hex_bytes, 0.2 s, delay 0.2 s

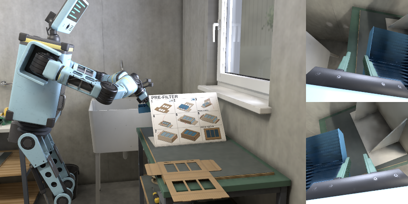R -3 357 1764, 59 80 3, 5 0 -100, 39. L -15 356 1952, 60 80 4, 5 1 -100, 39. Base. Camera 1294, 0 17 98, 100 1 0

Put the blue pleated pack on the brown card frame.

8F18A162981786F7B9A2B8CF8A061482D8527D6A2B800800800
